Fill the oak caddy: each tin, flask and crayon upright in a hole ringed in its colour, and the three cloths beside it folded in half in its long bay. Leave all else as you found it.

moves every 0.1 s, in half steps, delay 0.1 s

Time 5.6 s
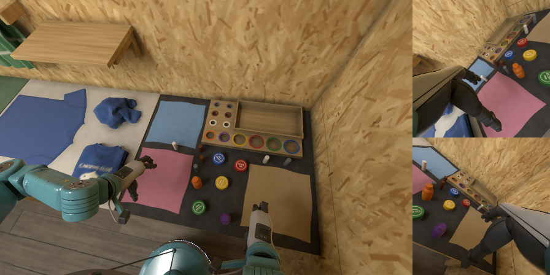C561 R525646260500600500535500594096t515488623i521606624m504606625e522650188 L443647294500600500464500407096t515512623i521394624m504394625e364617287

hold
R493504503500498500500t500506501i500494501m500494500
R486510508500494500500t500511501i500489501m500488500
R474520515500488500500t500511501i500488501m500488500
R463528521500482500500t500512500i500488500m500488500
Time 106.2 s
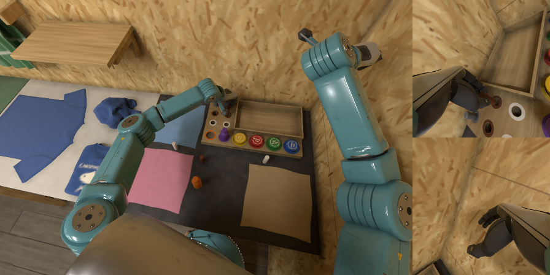C561 R590595355525587542593466516057t515510624i521583626m504583626e573593267 L517675387500600504428503430010t514467625i521442626m504442625e438628330

hold
L500500500501500498500
L498502499500500496500
L498504499499500494500
L499504497499500494500
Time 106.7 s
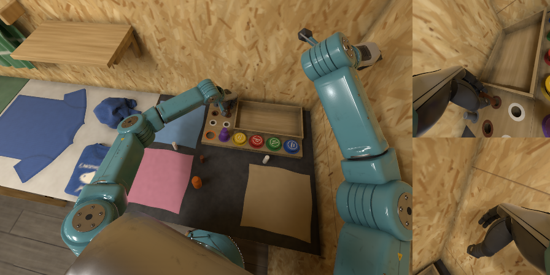C561 R590595355525587542593466516057t515510624i521583626m504583626e573593267 L517676387502600504428504430010t514467625i521442626m504442625e437629329

L499508497500500496500
L498514499
L500516500499500497500
L500518500
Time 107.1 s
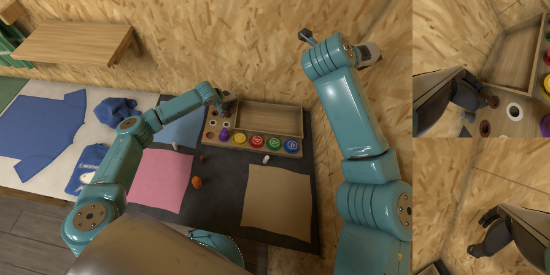C561 R590595355525587542593466516057t515510624i521583626m504583626e573593267 L517677386504600504428506430010t514467625i521442626m504442625e436630329

L501516498500500500500
L500514500t501488496i499510496m501503499
L502510501
L500508500
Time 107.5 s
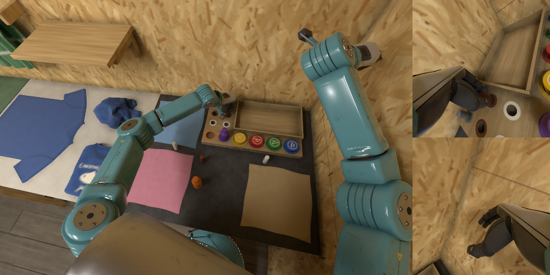C561 R590595355525587542593466516057t515510624i521583626m504583626e573593267 L517681386505600504429506430010t514467625i521442626m504441625e436632328

hold
hold
hold
hold
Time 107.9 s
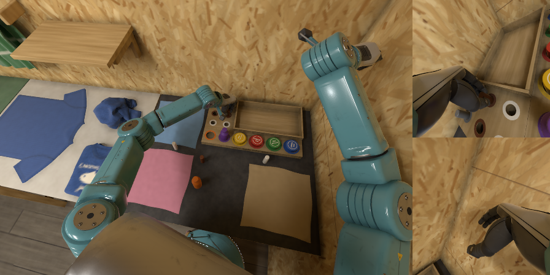C561 R590595355525587542593466516057t515510624i521583626m504583626e573593267 L517682386505600504428506430010t514467624i521442626m504441625e436632328

hold
Lt501494499i500505499m500502500
Lt501500500i500501500m500501500
Lt500501500i500499500m500499500
Lt500501500i500498500m500498500
Lt500502500i500498500m500497500
Lt500503500i500497500m500497500
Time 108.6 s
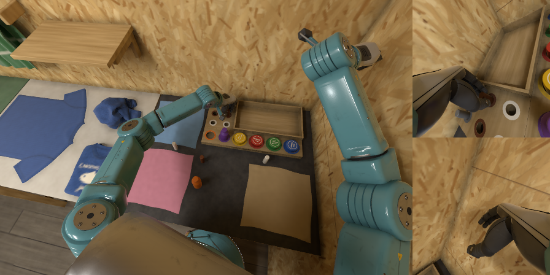C561 R590595355525587542593466516057t515510624i521583626m504583626e573593267 L517682386505600504429506430014t514469625i522440626m504440625e436632328

Lt500505499i499493499m500495499
Lt501502499i500495499m500496500
Lt501501500
hold
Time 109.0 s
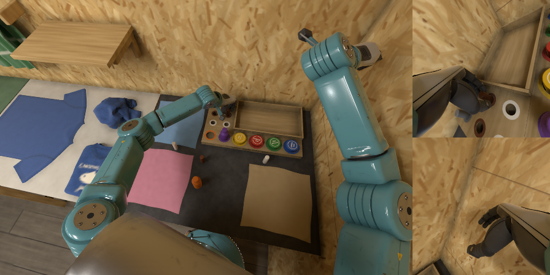C561 R590595355525587542593466516057t515510624i521583626m504583626e573593267 L517682386505600504429506430023t514473624i521434625m504435625e436632328

hold
hold
L500488500
L500474500
L500460500
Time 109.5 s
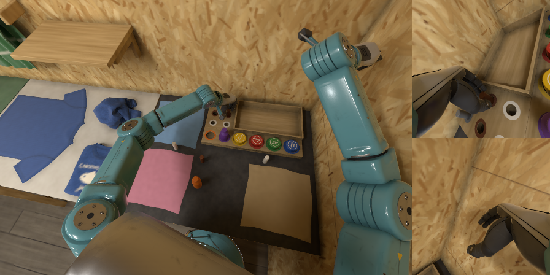C561 R590595355525587542593466516057t515510624i521583626m504583626e573593267 L517680386505600504428506430023t515473625i522434625m504435625e436632328

L497452498
L481450486499504502500
L462456471498506503500
L444472458497510505500
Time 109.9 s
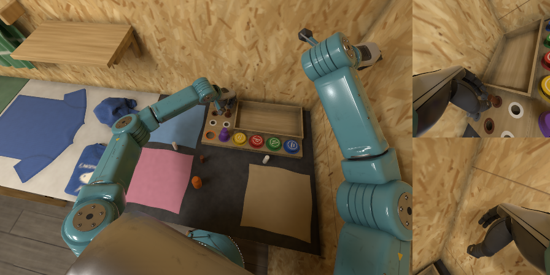C561 R590595355525587542593466516057t515510624i521583626m504583626e573593267 L514670384504600504427506432023t515472625i522434625m504435625e433628329

L435486450495512504500e421484490
L435494442495512504500
L439496436495514504500
L449502428495516504500
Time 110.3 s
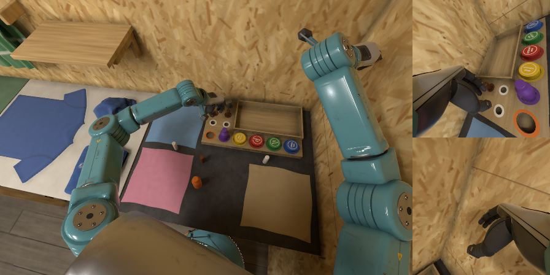C561 R590595355525587542593466516057t515510624i521583626m504583626e573593267 L500667371501600502421502439023t515472625i522434625m504435625e414625326

L460506421496516502500
L471508415497516501500
L476510414499516502500
L479510413499518502500
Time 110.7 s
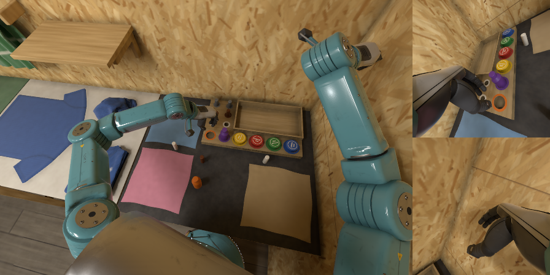C561 R590595355525587542593466516057t515510624i521583626m504583626e573593267 L493668356500600501415501447023t515472625i522434625m504435625e404624322

L481512414498518499500
L482510420498516499500
L482510427497514501500
L485512441497512501500
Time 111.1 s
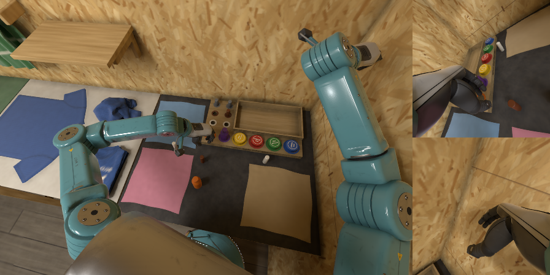C561 R590595355525587542593466516057t515510624i521583626m504583626e573593267 L489670338500600501409501458023t515472625i522434625m504435625e396623317

L488518452499510502500
L492524467500506500500
L497528482
L498524492
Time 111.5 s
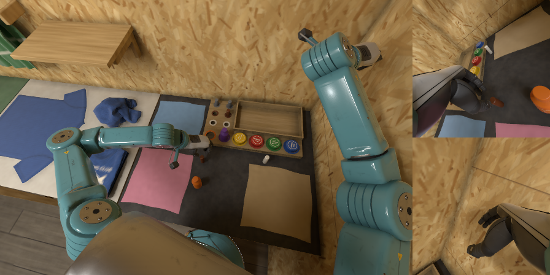C561 R590595355525587542593466516057t515510624i521583626m504583626e573593267 L487675329500600501407500463023t515472625i522434625m504435625e392623314

L499516497
L500508500
hold
hold
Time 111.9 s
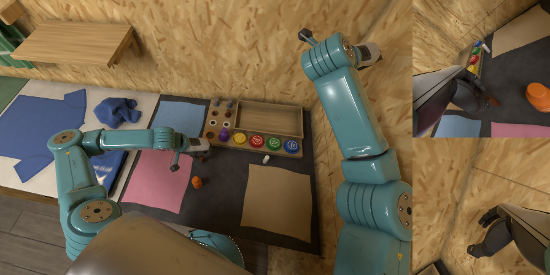C561 R590595355525587542593466516057t515510624i521583626m504583626e573593267 L487677328500600500407500463023t515472625i522434625m504435625e392624314

L500504500t500502500i500498500m500497500
L500508500500502500500t500504500i500496500m500495500
L499516502
L499520502
L499522502
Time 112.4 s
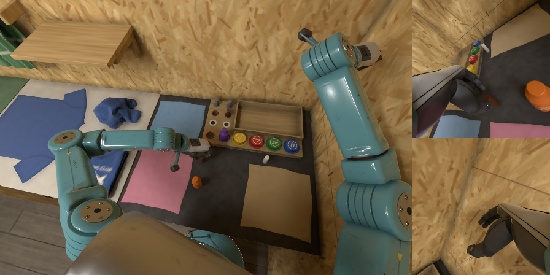C561 R590595355525587542593466516057t515510624i521583626m504583626e573593267 L487679329500600500407500464031t515476625i522430625m504430625e392625314

L500520500
L500514500e503498502
L500510500
L499504502500500500500
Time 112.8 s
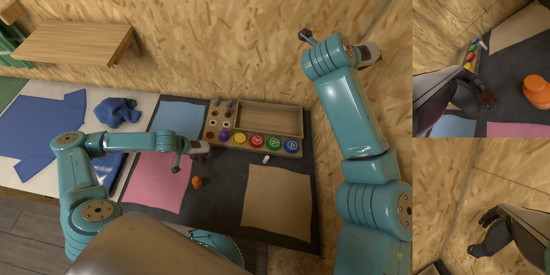C561 R590595355525587542593466516057t515510624i521583626m504583626e573593267 L487683329500600500407500464031t515476625i522430625m504430625e392625314

hold
hold
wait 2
Lt501493500i500504500m500505500
hold
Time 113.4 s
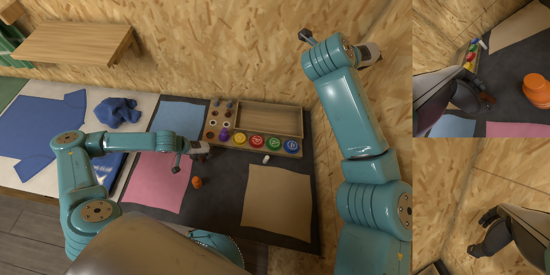C561 R590595355525587542593466516057t515510624i521583626m504583626e573593267 L486683329500600500407500464031t515476625i522430625m504430625e392625314

Lt500493500i500505500m500505500
Lt500495500i500505500m500505500
Lt500495500i500505500m500505500
Lt500495500i500505500m500505500
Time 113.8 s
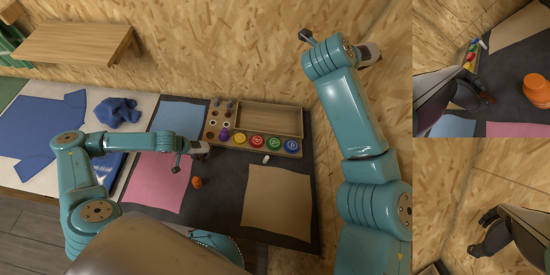C561 R590595355525587542593466516057t515510624i521583626m504583626e573593267 L486683329500600500407500464016t515468625i522436625m504437625e392625314

Lt500495500i500505500m500505500
Lt500500499i499500500m500505500
Lt500496498i499502499m500501499
Lt501491497i499504498m500501499
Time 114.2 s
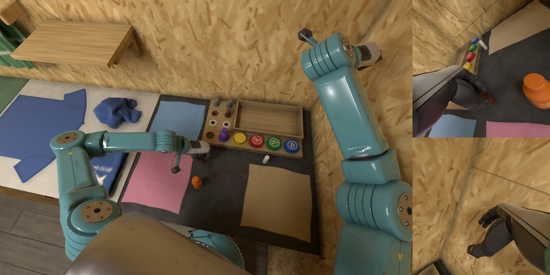C561 R590595355525587542593466516057t515510624i521583626m504583626e573593267 L486683329500600500407500464013t515467625i521439626m504441626e392625314

Lt501489497i500505498
Lt500491498m500502499
hold
Li500506499
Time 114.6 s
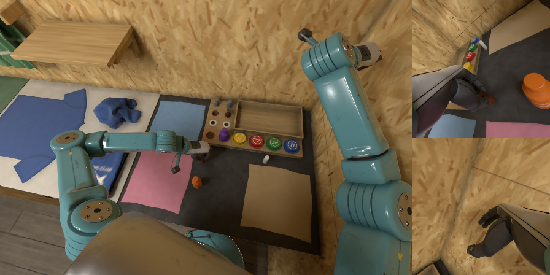C561 R590595355525587542593466516057t515510624i521583626m504583626e573593267 L486683329500600500407500464011t515465624i521439625m504440625e392625314

hold
hold
Lt501491497
L500498500i499506498m500503498
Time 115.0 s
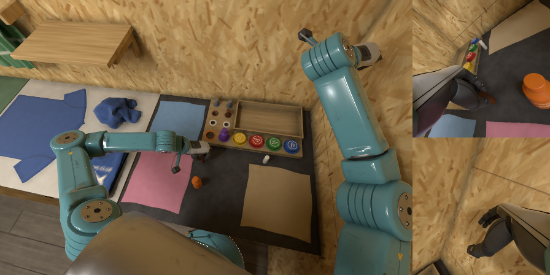C561 R590595355525587542593466516057t515510624i521583626m504583626e573593267 L486683329500600500407500464011t515465624i522439626m504440625e392625314

L500488500
L500476500
L500460500t501490497
L502448501
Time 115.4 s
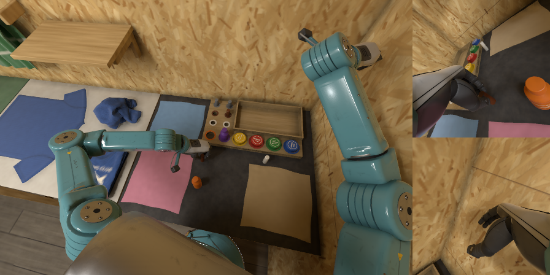C561 R590595355525587542593466516057t515510624i521583626m504583626e573593267 L486680329500600500407500464011t515465624i521439626m504440625e392624314

L504438512500498500500
L506436528500496500500i500507498
L514456553500492500500
L519480576500488500500
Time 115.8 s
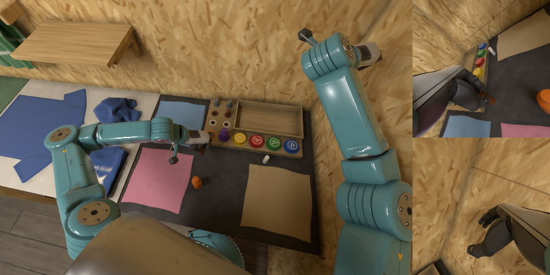C561 R590595355525587542593466515057t515510624i521583626m504583626e573593267 L488667335500600500408500461010t515465624i522439626m504440625e393620316

L523492588501484498500t501489497
L522496589501484498500
L521496587501484498500
L521496587503484499500
